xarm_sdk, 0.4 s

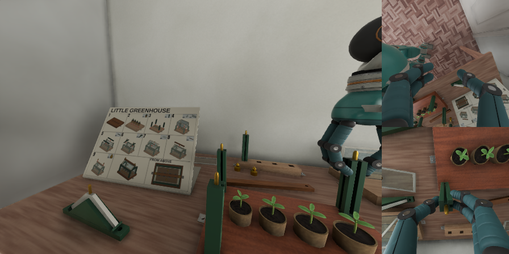R 296 -427 133, 2 0 -100, 65 76 1, 16, tips 0 -16 144, 12 17 146, -12 17 146. L 315 255 311, -1 0 -100, 97 26 -1, 45, tips 0 32 146, 12 -31 147, -12 -31 147. Base. Head -22 8. Camera 194 -34 248, 92 -37 -14, -37 -93 0
right.set_servo_cartesian([295.7, -426.9, 133.3, 179.3, 0.8, 139.6])
right.set_gripper_position(108)
right.move_thumb(0.0, -16.1, 144.4)
right.move_index(11.5, 17.1, 146.0)
right.move_middle(-11.5, 16.8, 146.4)
left.set_servo_cartesian([315.1, 255.5, 311.1, -179.7, -0.2, 104.8])
left.set_gripper_position(304)
left.move_thumb(0.0, 31.5, 145.6)
left.move_index(11.5, -30.6, 146.6)
left.move_middle(-11.5, -30.9, 146.9)
base.move(0.0, 0.0, 0.0)
head.move(-21.9, 8.0)

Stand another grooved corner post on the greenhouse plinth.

right.set_servo_cartesian([294.5, -426.7, 120.9, 179.4, 0.6, 139.7])
right.set_gripper_position(7)
right.move_thumb(0.0, 10.6, 130.7)
right.move_index(11.5, -4.6, 136.5)
right.move_middle(-11.5, -7.1, 135.7)
left.set_servo_cartesian([315.3, 254.8, 311.7, -179.8, -0.2, 104.8])
left.set_gripper_position(307)
left.move_thumb(0.0, 31.7, 145.6)
left.move_index(11.5, -31.2, 146.6)
left.move_middle(-11.5, -31.1, 146.9)
base.move(-0.1, -0.1, 0.0)
